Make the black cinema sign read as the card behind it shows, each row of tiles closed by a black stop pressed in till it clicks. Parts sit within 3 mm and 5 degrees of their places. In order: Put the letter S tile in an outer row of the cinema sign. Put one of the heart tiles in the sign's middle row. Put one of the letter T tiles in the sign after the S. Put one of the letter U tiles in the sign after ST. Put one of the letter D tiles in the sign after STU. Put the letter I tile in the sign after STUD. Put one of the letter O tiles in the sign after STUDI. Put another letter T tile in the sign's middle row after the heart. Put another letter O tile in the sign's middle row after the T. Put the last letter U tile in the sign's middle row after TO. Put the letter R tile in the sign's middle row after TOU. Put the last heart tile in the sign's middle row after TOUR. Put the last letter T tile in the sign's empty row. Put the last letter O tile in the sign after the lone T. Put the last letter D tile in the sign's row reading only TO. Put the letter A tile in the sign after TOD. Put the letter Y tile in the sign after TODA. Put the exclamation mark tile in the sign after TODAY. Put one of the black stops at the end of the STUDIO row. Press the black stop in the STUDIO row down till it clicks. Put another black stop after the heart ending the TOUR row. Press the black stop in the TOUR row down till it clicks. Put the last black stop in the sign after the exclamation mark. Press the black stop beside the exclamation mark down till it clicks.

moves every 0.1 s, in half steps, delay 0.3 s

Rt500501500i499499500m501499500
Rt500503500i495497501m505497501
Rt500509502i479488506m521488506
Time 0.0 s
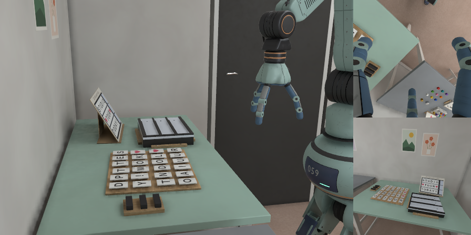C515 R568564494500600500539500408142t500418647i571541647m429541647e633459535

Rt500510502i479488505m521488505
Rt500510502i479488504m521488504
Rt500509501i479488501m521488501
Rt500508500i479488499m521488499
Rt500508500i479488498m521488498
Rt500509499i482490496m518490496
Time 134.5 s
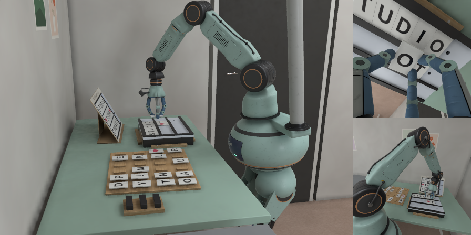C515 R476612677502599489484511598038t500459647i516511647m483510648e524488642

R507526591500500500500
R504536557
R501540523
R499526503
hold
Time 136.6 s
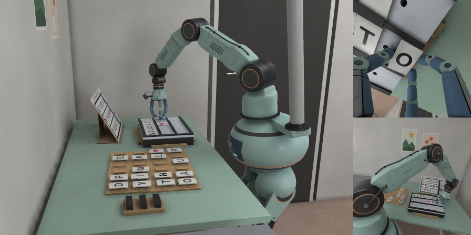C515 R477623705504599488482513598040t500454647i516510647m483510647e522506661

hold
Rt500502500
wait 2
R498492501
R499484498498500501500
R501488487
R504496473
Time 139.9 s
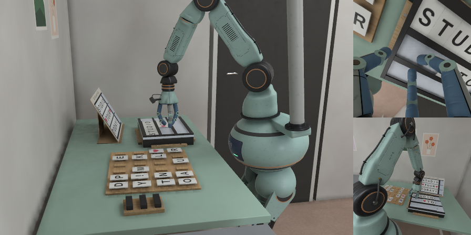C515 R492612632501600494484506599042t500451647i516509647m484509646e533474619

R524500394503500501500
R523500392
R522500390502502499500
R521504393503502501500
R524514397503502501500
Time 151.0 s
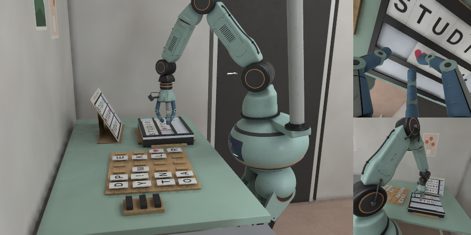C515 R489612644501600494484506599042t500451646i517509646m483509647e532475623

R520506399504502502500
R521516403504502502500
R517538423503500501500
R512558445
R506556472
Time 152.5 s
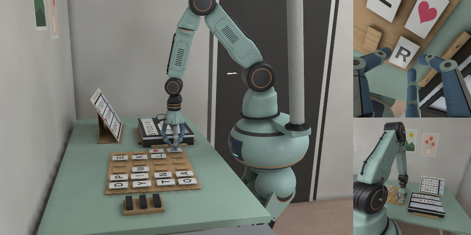C515 R498626607500600500486500599042t500451646i517509646m483509647e524480605

hold
hold
Rt500506500
hold
Rt500506500
Rt500506500i499500500
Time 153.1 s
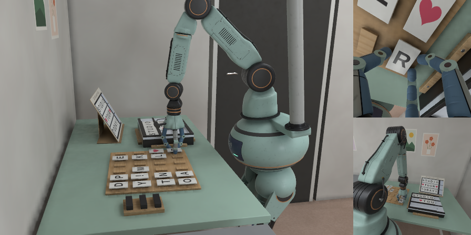C515 R497630607500600500486500599042t500451646i517509646m483509647e520483605

Rt500506500
Rt500507499
Rt500508499i499498500
Ri499497500m501498499
Rt500508499i499495500m501496499
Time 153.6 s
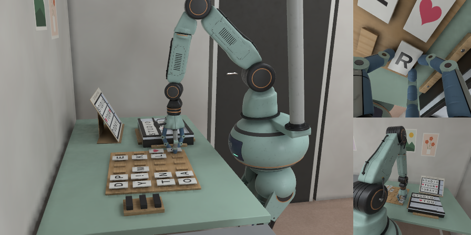C515 R498630607500600500486500599039t500458647i517511647m483511647e520483605

Ri499495499
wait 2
R500484500
R500464500
R500440507
R497426521
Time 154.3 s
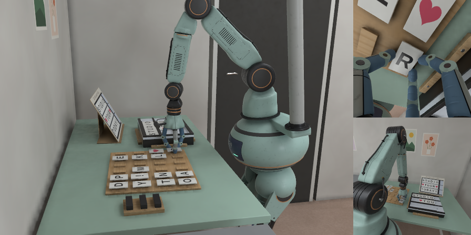C515 R497629607500600500486500599038t500459647i516511647m483511647e522482605

R489432550498500501500
R483452577497500499500
R480474594496500498500
R479492600496498498500
R477500601496498498500
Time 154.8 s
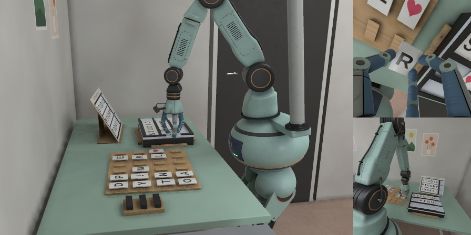C515 R496614614499600499486501599038t500459647i516511647m483511647e533473608

R480500601
R480500601499500498500
R478500602497498499500
R478500602497498499500
R478500602
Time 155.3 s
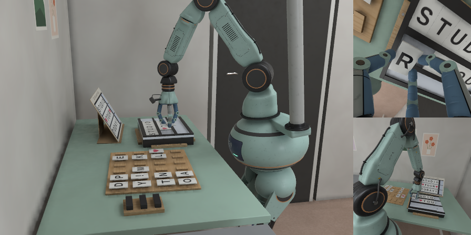C515 R490612644501600495485506599038t500459647i516511647m483511647e532476625

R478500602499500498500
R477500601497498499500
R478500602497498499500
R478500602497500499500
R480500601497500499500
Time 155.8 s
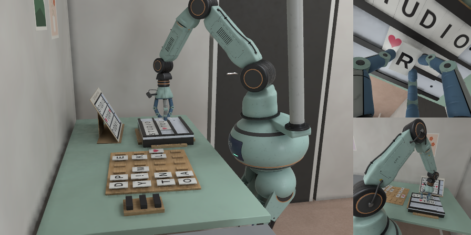C515 R484612671502600491484509598038t500459647i517511647m483511647e528484640

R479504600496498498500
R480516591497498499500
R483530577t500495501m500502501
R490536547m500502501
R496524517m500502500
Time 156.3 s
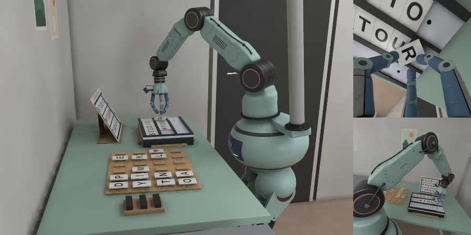C515 R479613696504599487483513598030t500466646i516507647m484508646e525494653

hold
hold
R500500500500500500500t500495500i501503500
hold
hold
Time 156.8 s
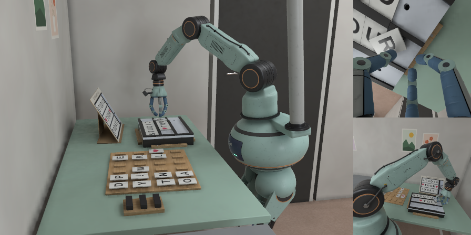C515 R477618704503599487482513598034t500461647i516507646m484510647e523504660

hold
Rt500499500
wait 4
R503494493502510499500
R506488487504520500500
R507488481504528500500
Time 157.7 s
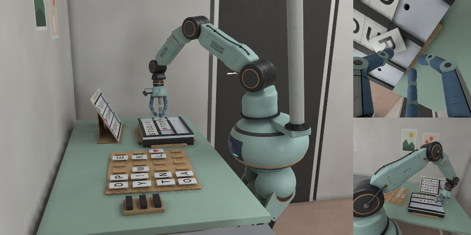C515 R477618704504599487483513598039t500455647i517510646m484510646e523504660

R507492481506532498500
R506498484506532498500
R505500485506532498500
R506502484506532498500
R507502481506532498500
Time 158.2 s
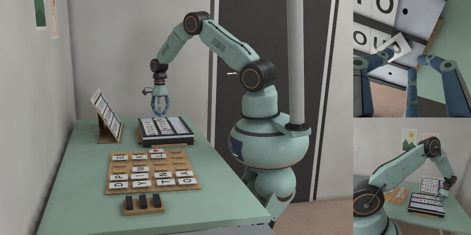C515 R478616701502600491505509599039t500455647i517510646m484510646e524499657

R507502481506534498500
R507500481507534500500
R506500484506528498500
R504502488504522500500
R502502492502514499500
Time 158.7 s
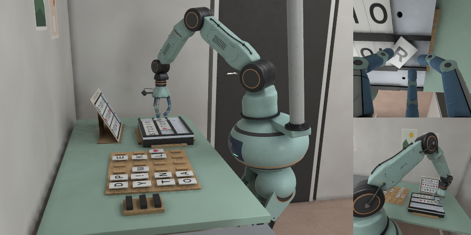C515 R480617696501600496535503594039t500455647i517510646m484510646e525495653

hold
R500500500
hold
hold
R500508500501500502500
R498516501
